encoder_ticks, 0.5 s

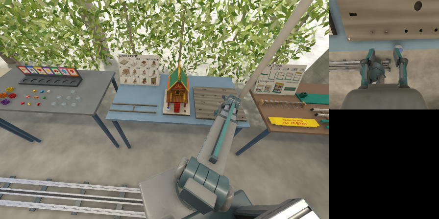R joints 53 80 43 43 8 -67 -32, 428 -452 101, 24 -10 -96, -40 -92 -1, 48. Torso joints 707. Base. Camera 25 144 909, 58 -21 -79, -34 -94 0
2652,2957,43,43,2145,1286,1686,48,707,0,0,2048

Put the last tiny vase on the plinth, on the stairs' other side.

2714,2914,57,57,2157,1320,1615,48,707,0,0,2048
